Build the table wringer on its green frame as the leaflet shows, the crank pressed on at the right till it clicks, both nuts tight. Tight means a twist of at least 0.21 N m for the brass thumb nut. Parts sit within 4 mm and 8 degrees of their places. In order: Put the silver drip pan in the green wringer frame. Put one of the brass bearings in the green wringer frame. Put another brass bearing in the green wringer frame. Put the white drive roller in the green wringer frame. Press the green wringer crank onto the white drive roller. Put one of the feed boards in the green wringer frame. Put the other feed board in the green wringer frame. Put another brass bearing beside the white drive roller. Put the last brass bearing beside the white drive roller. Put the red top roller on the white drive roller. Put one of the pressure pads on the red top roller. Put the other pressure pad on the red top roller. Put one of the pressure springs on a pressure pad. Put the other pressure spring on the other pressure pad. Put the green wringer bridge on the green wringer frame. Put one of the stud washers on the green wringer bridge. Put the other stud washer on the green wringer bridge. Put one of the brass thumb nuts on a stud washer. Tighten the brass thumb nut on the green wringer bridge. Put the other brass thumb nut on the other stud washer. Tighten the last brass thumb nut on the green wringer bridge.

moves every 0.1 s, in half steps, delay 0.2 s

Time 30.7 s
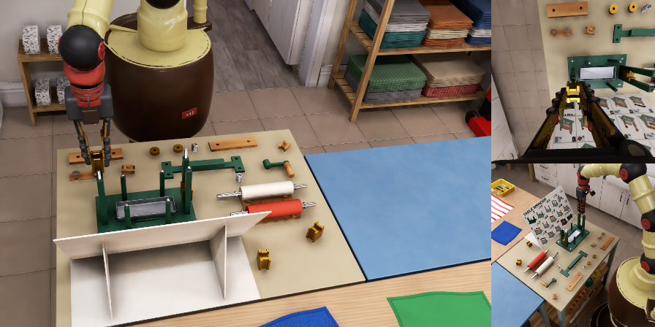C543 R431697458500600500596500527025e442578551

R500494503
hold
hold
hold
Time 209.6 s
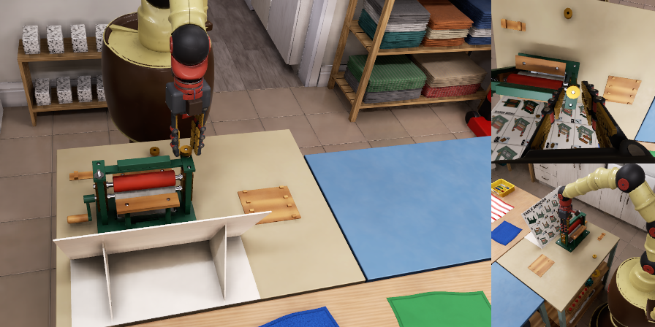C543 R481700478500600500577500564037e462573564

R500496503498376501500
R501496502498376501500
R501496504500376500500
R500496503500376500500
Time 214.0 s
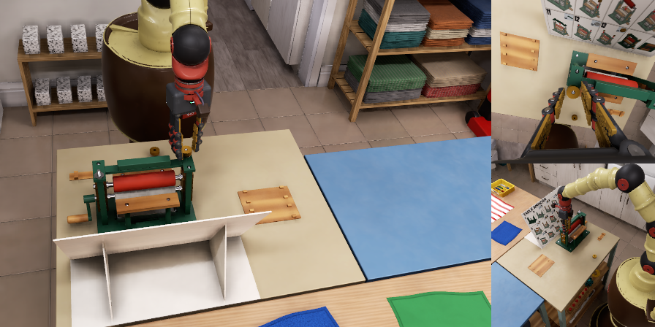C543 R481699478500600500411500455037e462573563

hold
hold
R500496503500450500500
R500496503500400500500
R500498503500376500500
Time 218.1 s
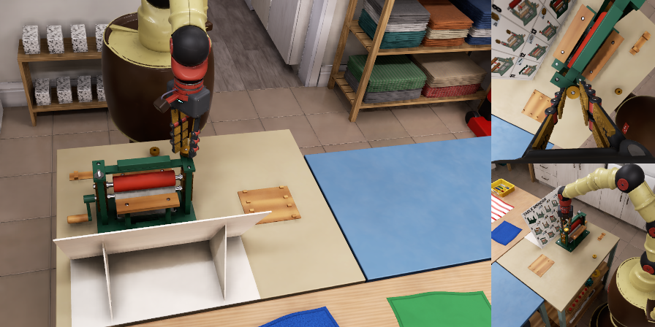C543 R481700477499600500437500577028e462573563

R501496502500626500500
R501496502500626500500
R501496502500624500500
R501496502499624498500
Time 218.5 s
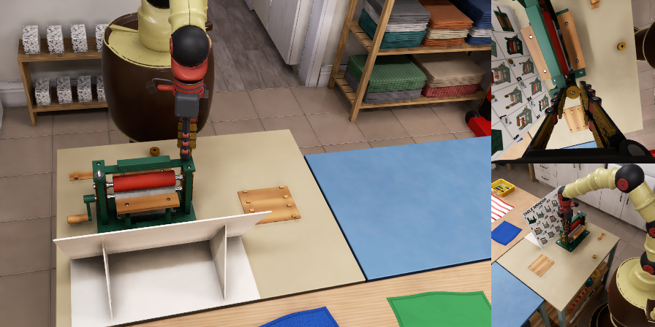C543 R481700478499600500521500598028e462573563

R501496502499624498500
R501496502500624500500
R501496502500624500500
R501496502498626501500
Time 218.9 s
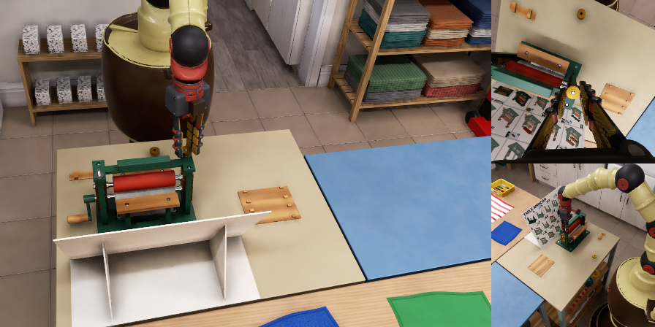C543 R481700478500600500589500545028e462573563

R501496502497626500500
R500496503500490500500
hold
hold
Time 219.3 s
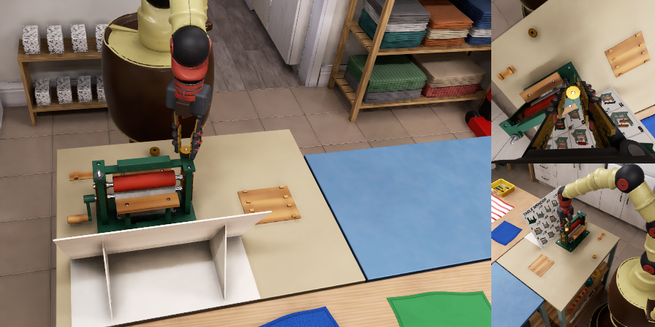C543 R481700478499600499593500464029e462573563

hold
hold
R501496504500536500500
R501496504500576500500
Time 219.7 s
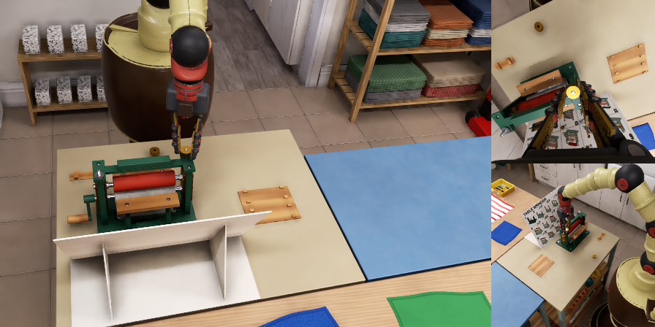C543 R481700477500600500600500495028e462573563

R501496504500596500500
R500496503498600501500
R502498503498598501500
R501496504500592500500
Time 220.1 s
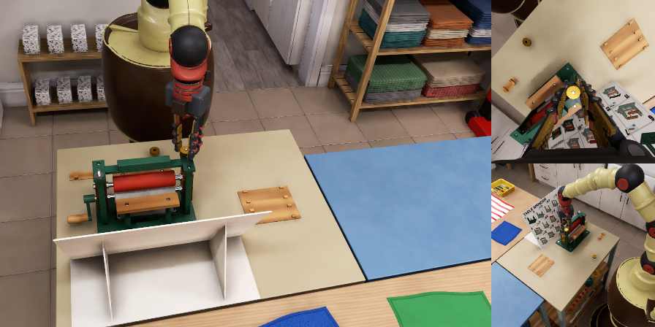C543 R481700478500600500584500446029e462573563

R500496503499560498500
hold
hold
R500496503500502500500
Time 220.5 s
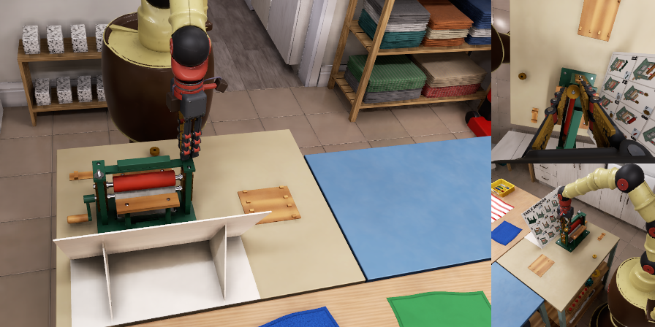C543 R481700478499600500547500412028e462573563

hold
R500496503500502500515
R500496503500500500509
hold
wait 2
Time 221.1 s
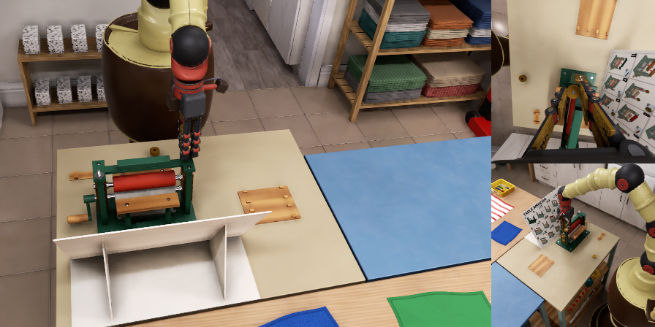C543 R481700478499600500546500411029e462573563

hold
R502498503
hold
hold
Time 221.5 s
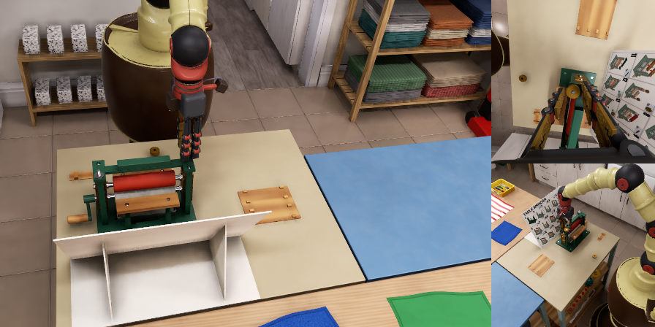C543 R481700478499600500546500411037e462573563

R500496503
hold
R500492503500500500509
R500470503
R499444506500498500500
R492434519499486498500
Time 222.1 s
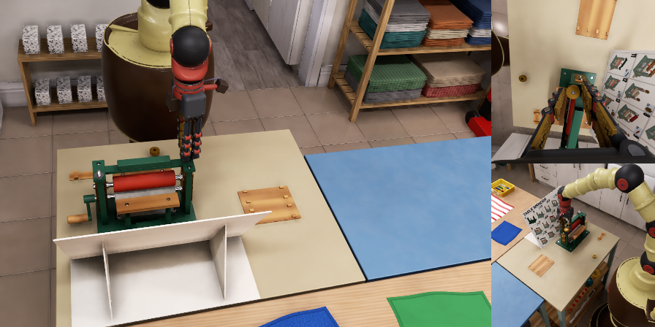C543 R481700478499600500546501411037e462572564

R481444537500474500500
R467478560500462500500
R458514574500454500500
R456544581501446502500
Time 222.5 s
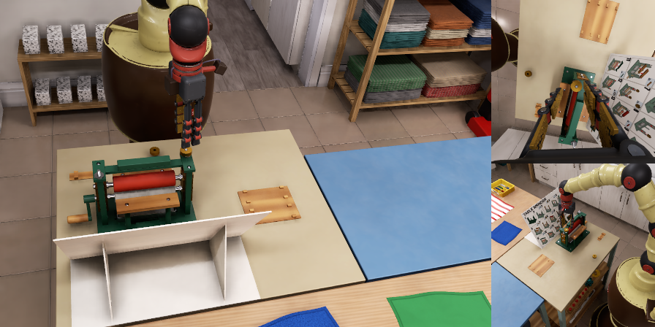C543 R478688482500600500557500418046e459566574

R460554576501442502500
R462560569503440500500
R462562566502440499500
R464562562500440500500
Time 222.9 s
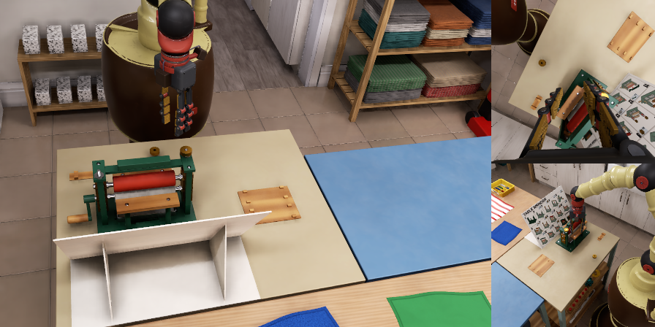C543 R470698498500600500584500446046e455565580

R464564562500440500500
R467566560501440502500
R467572560501440502500
R468578557498442501500
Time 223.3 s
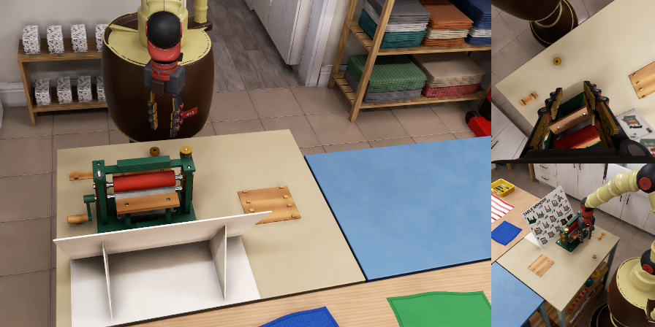C543 R462712510500600500599500487046e453567581

R469582556500444500500
R473576548500454500500
R479568536500464500500
R488548521498476501500
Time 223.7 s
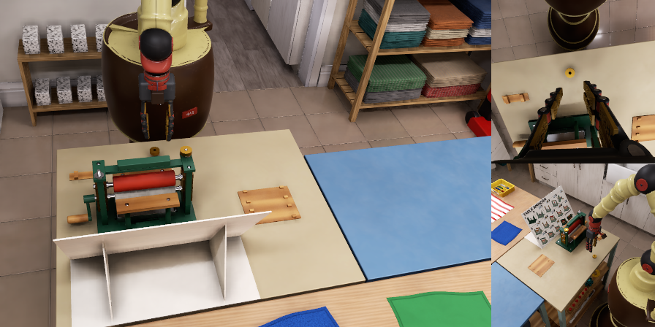C543 R456729522500600501596500528046e452572575

R496530511498486501500
R499512506
hold
hold
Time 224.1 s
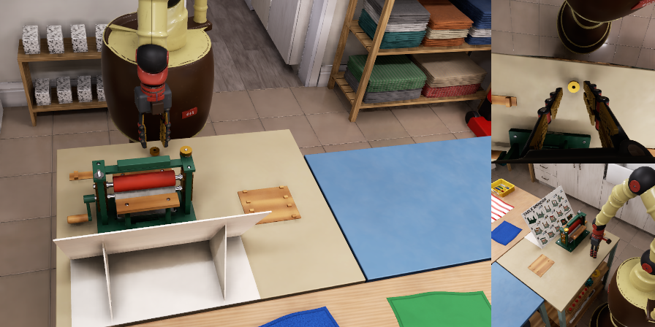C543 R454739525500600500591500542046e452576571

R500514503
R501532502500500500468
R501534502
R500520500
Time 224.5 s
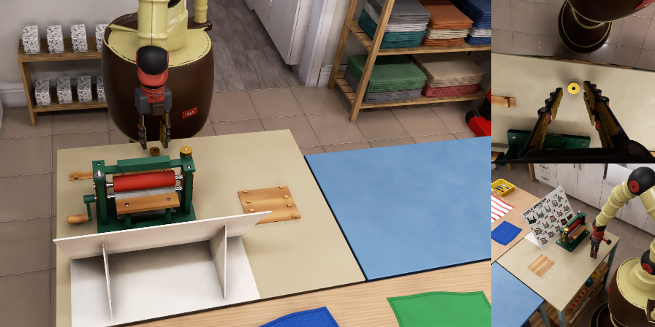C543 R454741526499600500591500542046e452578568

R500506503
R499500506
hold
hold
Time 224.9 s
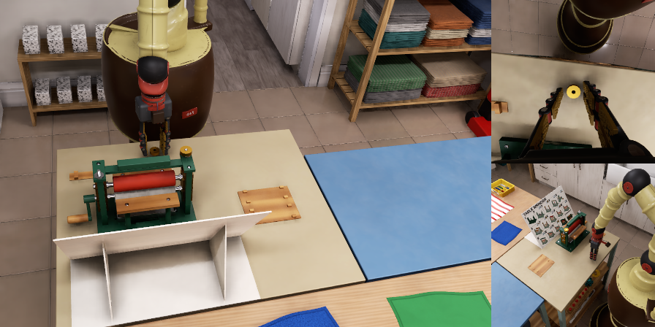C543 R454745525499600500591500542037e452580566

hold
hold
hold
R499470498500496500500
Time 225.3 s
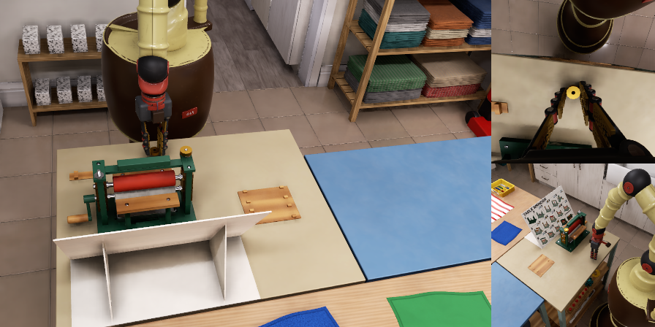C543 R454745525499600500591500542028e452580566

R497442492500488500500
R491420472500474500500
R487416452500458500500
R482416433500448500500
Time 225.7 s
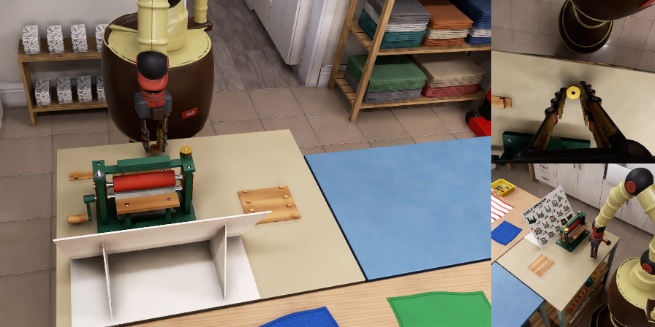C543 R454738524499600500588500548028e451575572

R480424427500442500500
R480432427500440500500
R481436432500440500500
R481440434500440500500
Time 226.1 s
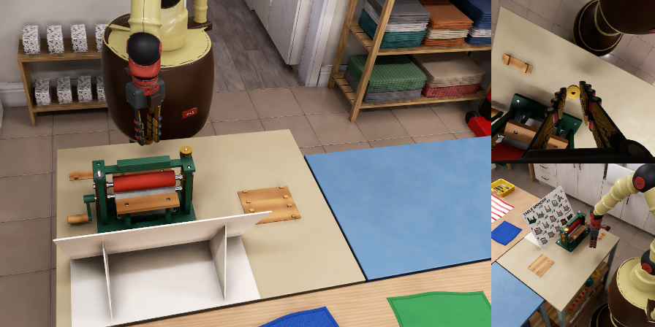C543 R450722511500600500564500577028e449570574

R481442434498440501500
R482444433498440501500
R482448433498440501500
R482450433500440500500
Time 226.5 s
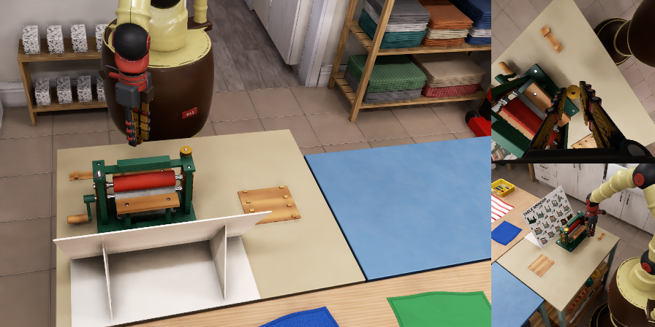C543 R446710496499600500525500597028e448569572

R480450430498440501500
R480448427498440501500
R479450426497440500500
R477450420497440500500
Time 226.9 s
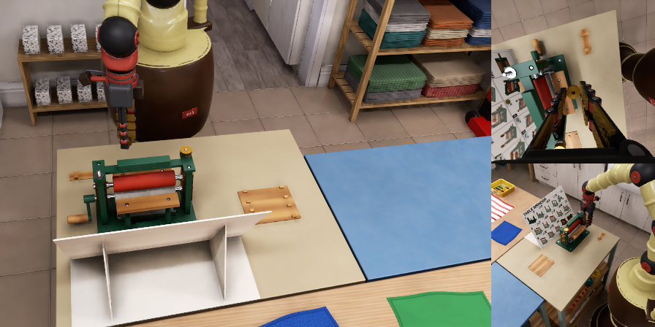C543 R441700481499600500482500598028e446571566

R476454415500442500500
R475464414498448501500
R477480420498456501500
R485500446498470501500
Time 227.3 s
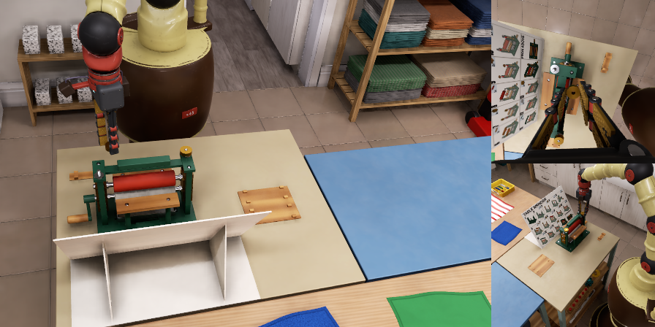C543 R436691464499600500443499582028e444575555

R493516475498484501500
R499520496497492500500
R500514503
hold
